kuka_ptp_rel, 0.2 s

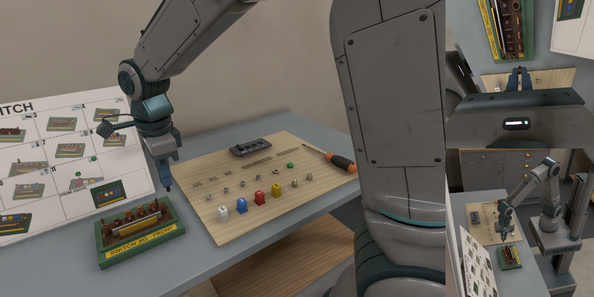R joints -38 13 -12 111 3 56 -66, 455 195 954, 1 -1 -100, 100 0 1, 7. Torso joints 431. Camera 14 280 1270, 77 -41 -49, -49 -87 -4

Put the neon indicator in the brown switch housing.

PTP_REL {A1 -3.00, A2 3.39, A3 2.06, A4 -4.84, A5 -0.03, A6 1.46, A7 5.23}
GRIP(0.5)
